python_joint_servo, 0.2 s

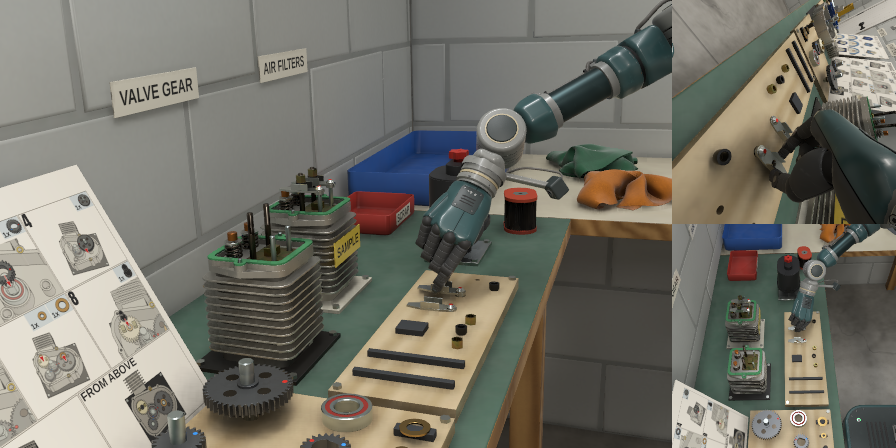R joints 43 75 -74 105 110 -33 -94, 450 -248 857, 40 1 -92, -2 100 0, 7, tips 15 31 124, 15 61 125, 7 44 67, -10 40 59, -21 39 53. Torso joints 756. Base. Camera 176 746 1240, 38 -88 -28, -92 -39 -5
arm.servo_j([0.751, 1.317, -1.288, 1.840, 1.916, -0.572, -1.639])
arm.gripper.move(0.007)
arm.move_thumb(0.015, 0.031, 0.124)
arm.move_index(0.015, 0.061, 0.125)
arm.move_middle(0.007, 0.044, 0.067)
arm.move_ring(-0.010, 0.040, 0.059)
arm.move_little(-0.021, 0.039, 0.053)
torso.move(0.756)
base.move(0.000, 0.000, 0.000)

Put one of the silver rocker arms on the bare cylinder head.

arm.servo_j([0.817, 1.296, -1.278, 1.877, 1.830, -0.618, -1.497])
arm.gripper.move(0.000)
arm.move_thumb(0.016, 0.039, 0.122)
arm.move_index(0.016, 0.052, 0.123)
arm.move_middle(0.007, 0.044, 0.064)
arm.move_ring(-0.010, 0.041, 0.058)
arm.move_little(-0.021, 0.040, 0.052)
